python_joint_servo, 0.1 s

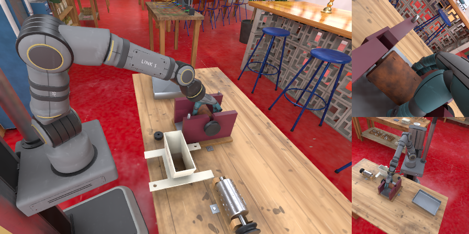R joints 67 15 56 108 -26 27 18, 518 -119 88, 0 0 -100, 97 -25 0, 68, tips 13 -1 105, 17 80 105, 3 80 105. Torso joints 436. Camera 154 -511 516, 40 65 -64, 87 -49 4
arm.servo_j([1.166, 0.269, 0.979, 1.890, -0.462, 0.479, 0.322])
arm.gripper.move(0.068)
arm.move_thumb(0.013, -0.001, 0.105)
arm.move_index(0.017, 0.080, 0.105)
arm.move_middle(0.003, 0.080, 0.105)
torso.move(0.436)

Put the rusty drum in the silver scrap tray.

arm.gripper.move(0.058)
arm.move_thumb(0.013, 0.004, 0.105)
arm.move_index(0.017, 0.074, 0.105)
arm.move_middle(0.003, 0.076, 0.105)
